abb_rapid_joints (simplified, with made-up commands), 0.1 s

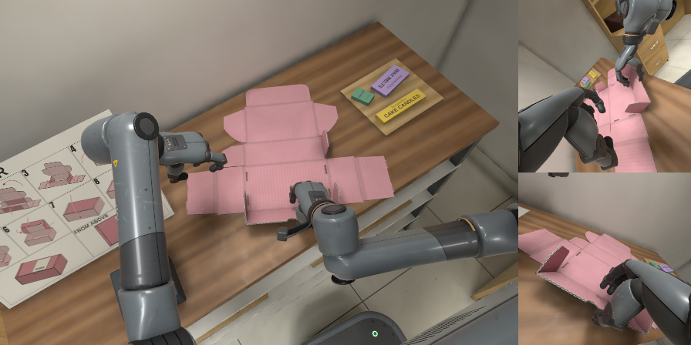R joints 18 19 -69 102 -18 -86 101, 446 30 47, 10 15 -98, 92 -38 4, 41, tips 17 19 124, 26 77 125, 6 75 124, -15 77 121. L joints 29 32 -11 91 74 -94 -66, 576 200 171, 7 -3 -100, 4 100 -3, 28, tips 17 -16 108, 27 -77 108, 6 -44 75, -13 -41 67. Torso joints 763. Base. Camera 158 201 858, 46 -15 -88, -43 -90 -7
T_ROB_R: MoveAbsJ [17.5,19.1,-69.2,102.4,-17.6,-85.9,101.1], v10, fine, tool0;
T_ROB_R: g_MoveTo 41.0;
T_ROB_R: Set_thumb [16.9,18.5,123.5];
T_ROB_R: Set_index [26.3,76.9,125.0];
T_ROB_R: Set_middle [5.6,75.1,124.4];
T_ROB_R: Set_ring [-15.3,76.8,121.1];
T_ROB_L: MoveAbsJ [29.1,32.2,-10.6,91.2,74.1,-94.3,-65.5], v10, fine, tool0;
T_ROB_L: g_MoveTo 27.8;
T_ROB_L: Set_thumb [17.1,-15.9,107.6];
T_ROB_L: Set_index [26.7,-76.9,108.4];
T_ROB_L: Set_middle [5.6,-43.6,74.5];
T_ROB_L: Set_ring [-13.1,-40.5,66.5];
Set_torso [762.7];
Set_base [0.0,0.0,0.0];

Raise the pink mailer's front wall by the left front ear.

T_ROB_R: MoveAbsJ [17.8,19.1,-68.8,102.3,-17.3,-85.7,100.8], v30, fine, tool0;
T_ROB_R: g_MoveTo 39.0;
T_ROB_R: Set_thumb [16.8,15.7,123.5];
T_ROB_R: Set_index [25.3,70.9,125.0];
T_ROB_R: Set_middle [5.6,70.1,124.4];
T_ROB_R: Set_ring [-15.3,71.8,121.1];
T_ROB_L: g_MoveTo 28.0;
T_ROB_L: Set_thumb [17.0,-15.9,107.5];
T_ROB_L: Set_index [26.7,-77.6,108.4];
T_ROB_L: Set_middle [5.6,-43.7,74.6];
T_ROB_L: Set_ring [-13.2,-40.6,66.0];
